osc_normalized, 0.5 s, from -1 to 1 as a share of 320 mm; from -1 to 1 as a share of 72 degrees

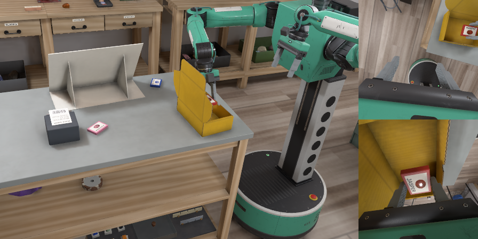R 594 2 969, -1 36 -93, -100 -1 0, 51. L 445 249 1203, 26 0 -97, 0 -100 0, 80. Base. Camera 1440 1205 1823, -42 -72 -56, -88 47 7

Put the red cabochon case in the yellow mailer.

[0.001, -0.004, -0.135, 0.000, 0.000, 0.000, 0.26, 0.000, -0.001, 0.000, 0.000, 0.000, 0.000, -0.46, 0.000, 0.000, 0.000]
